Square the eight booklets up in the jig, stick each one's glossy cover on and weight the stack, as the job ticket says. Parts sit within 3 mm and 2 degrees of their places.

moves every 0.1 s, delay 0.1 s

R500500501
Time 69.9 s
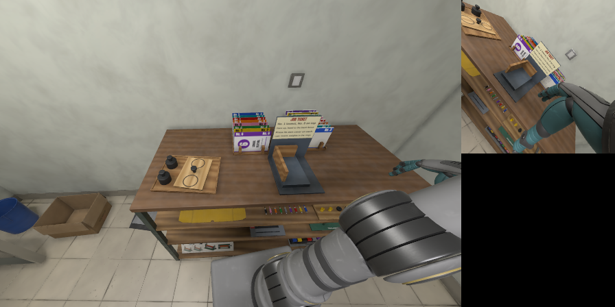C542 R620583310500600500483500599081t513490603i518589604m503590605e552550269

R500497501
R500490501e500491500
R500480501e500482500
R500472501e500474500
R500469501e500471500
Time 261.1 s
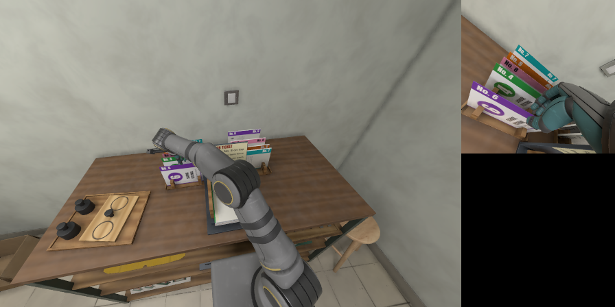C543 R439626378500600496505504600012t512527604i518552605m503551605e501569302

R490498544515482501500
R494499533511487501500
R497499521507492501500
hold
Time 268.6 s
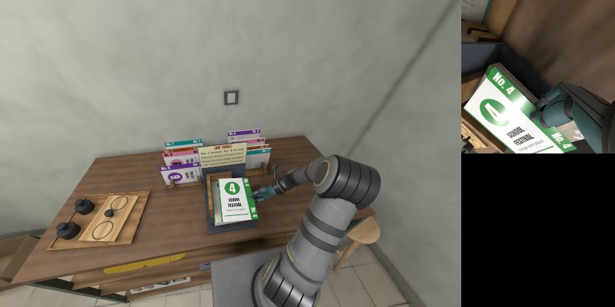C543 R524649345401511488511599502000t512536603i518542605m502543605e558560296

R495505510501501495500
R493508515501501491500
R491510516501501489500
R493512514501501491500
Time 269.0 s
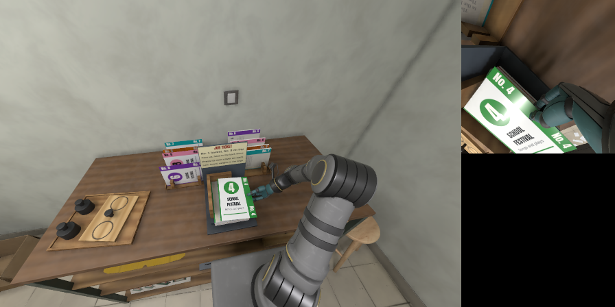C543 R523651348402517489516599502000t512536603i518542605m502543605e557560297

R495513509501500494500
R497511505
R499506502500500498500
hold
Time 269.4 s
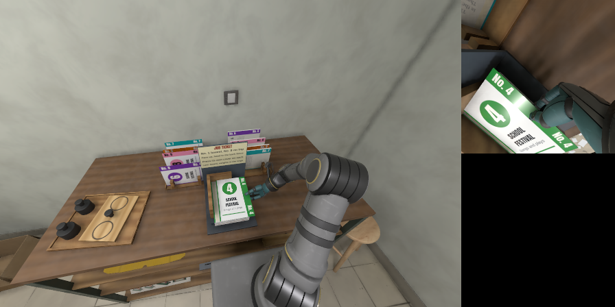C543 R521655351403523489523597503000t512536603i518542605m502543605e555561299

hold
hold
Rt504527485i498479489m502489494
R500500501t501510496i499493497m501496498
Rt500499500i500501500m500501500
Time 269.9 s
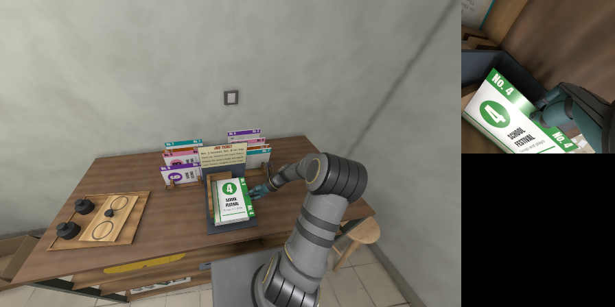C543 R521656351404524489524597503000t512535603i518542605m502543605e555561300

Rt500499500m500501500
R500500500t500499500i500502500m500502500
Rt500499500i500502500m500502500
Rt500495500i500506500m500506500
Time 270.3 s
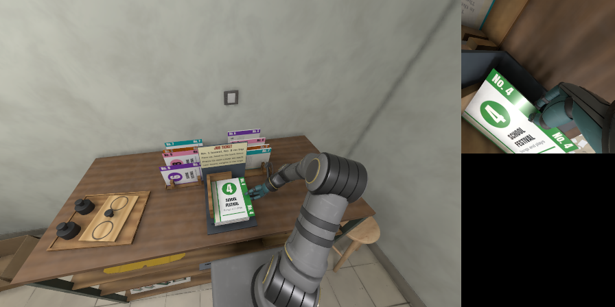C543 R521656351404524489524597503000t512533604i518544606m502545605e555561300

Rt501493500i500507499m500506500
Rt501495500m501505500
Ri500503500
R501500501
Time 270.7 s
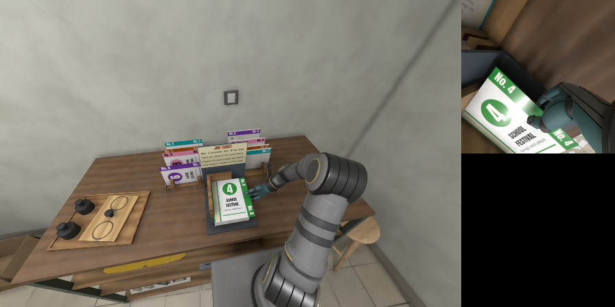C543 R521656351403524490524597503011t513527604i518551605m503551605e555561300

R506501502
R513502503
R519502503
R521500501500499499500
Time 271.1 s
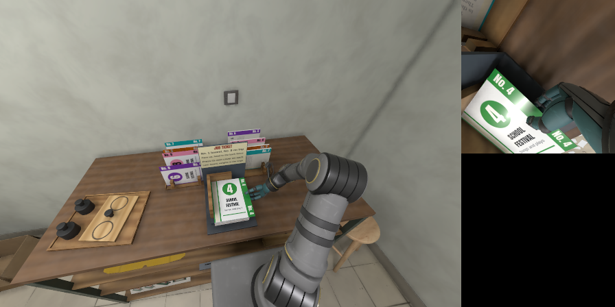C543 R523656351404524489524597503012t513527604i518552605m503552605e555562300

R517496496500497497500
R510493492501495495500
R503493490501495494500
R497494490501496495500
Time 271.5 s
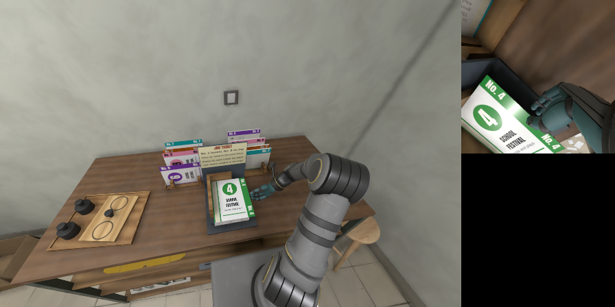C543 R528655350404526487526596504012t513527604i518552605m503552605e556561299

R490496493
R485497496
R482499498
R481499499
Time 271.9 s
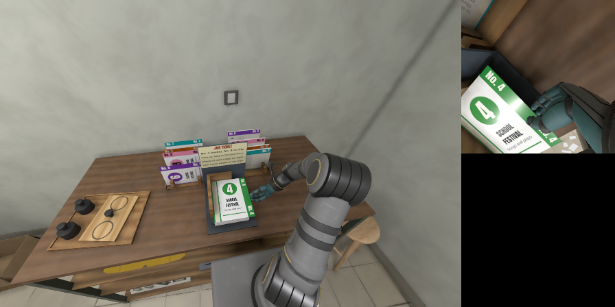C543 R526654348406531484530595505012t513527604i518552605m503552605e553559297

R483500501
R487500503
R492500504
hold
